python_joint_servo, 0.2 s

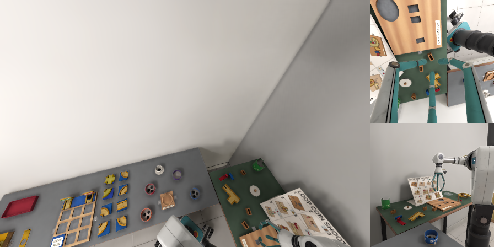R joints 59 92 -54 129 -77 85 110, 311 -295 179, -2 21 -98, -29 93 21, 36, tips 0 -24 199, 21 12 199, -21 12 199. Torso joints 345. Base. Head 40 50. Camera 69 38 1066, 50 42 -76, 64 -77 -1
arm.servo_j([1.037, 1.613, -0.943, 2.245, -1.343, 1.490, 1.912])
arm.gripper.move(0.036)
arm.move_thumb(0.000, -0.024, 0.199)
arm.move_index(0.021, 0.012, 0.199)
arm.move_middle(-0.021, 0.012, 0.199)
torso.move(0.345)
base.move(0.000, 0.000, 0.000)
head.move(0.691, 0.871)

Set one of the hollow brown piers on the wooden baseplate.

arm.servo_j([1.052, 1.503, -0.934, 2.258, -1.399, 1.559, 1.886])
arm.move_thumb(0.000, -0.025, 0.200)
